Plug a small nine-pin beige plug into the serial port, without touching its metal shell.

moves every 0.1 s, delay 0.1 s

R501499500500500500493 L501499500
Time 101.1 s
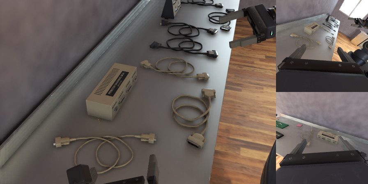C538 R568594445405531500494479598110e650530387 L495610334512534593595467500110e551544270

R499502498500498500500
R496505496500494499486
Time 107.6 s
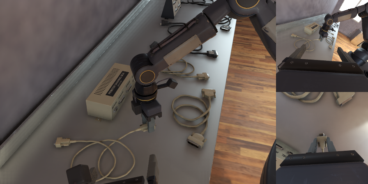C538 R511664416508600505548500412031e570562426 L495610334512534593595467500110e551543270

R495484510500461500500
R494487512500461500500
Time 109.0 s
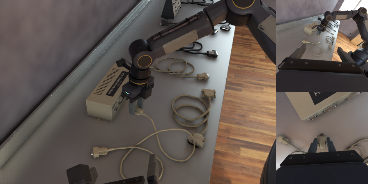C538 R501664434493600505560500580031e576573444 L495610334512534593595467500110e551543270

R494513507500475501500
R494511505500486500500
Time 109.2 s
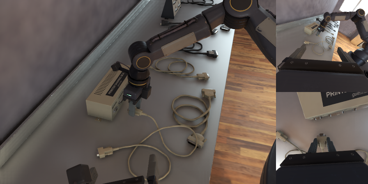C538 R500667436492600504541500591031e576576446 L495610334512534593595467500110e551543270

R495507503500495500500
R497503501
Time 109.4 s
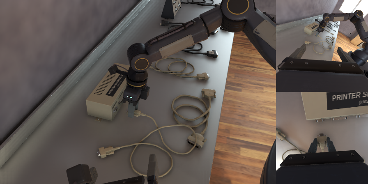C538 R498669437492600503534500594031e575579447 L495610334512534593595467500110e551543270

R500500501
R501499500
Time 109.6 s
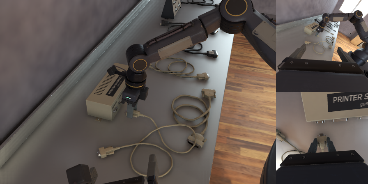C538 R498670437492600503533500594031e574580447 L495610334512534593595467500110e551543270

hold
R500499500
R496500501500499500500
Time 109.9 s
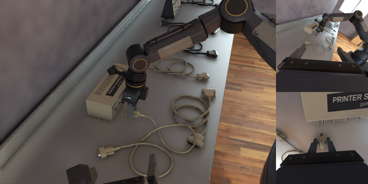C538 R498670437491600503533500594031e574580447 L495610334512534593595467500110e551543270

R491500502
R488500503500499501500
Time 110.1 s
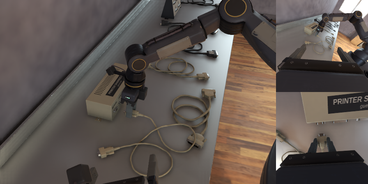C538 R496670438492600503533500594031e574581447 L495610334512534593595467500110e551543270

R488500504500499501500
R491500504
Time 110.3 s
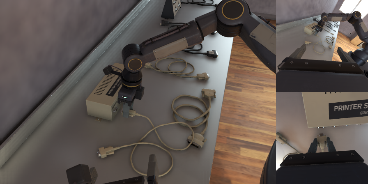C538 R493670439491600503532500595031e572582446 L495610334512534593595467500110e551543270

R493499503500499500500
R495499502
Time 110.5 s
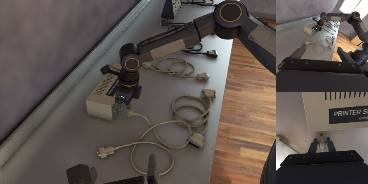C538 R491670439491600503532500595031e571584445 L495610334512534593595467500110e551543270

R496499501
R497499501
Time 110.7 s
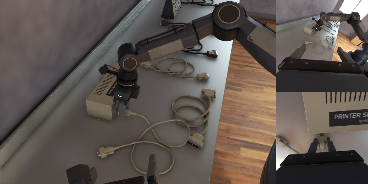C538 R490670440491600502531500595031e570585445 L495610334512534593595467500110e551543270

R497499501
R495499502
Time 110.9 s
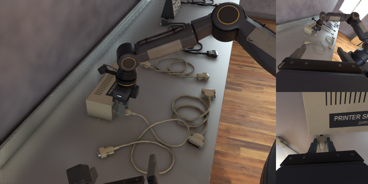C538 R490670440491600502531500595031e569586444 L495610334512534593595467500110e551543270

R494499502
R493499503
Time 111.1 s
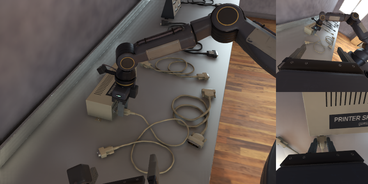C538 R489670440492600502531500595031e568586444 L495610334512534593595467500110e551543270

R492499503
R492499503
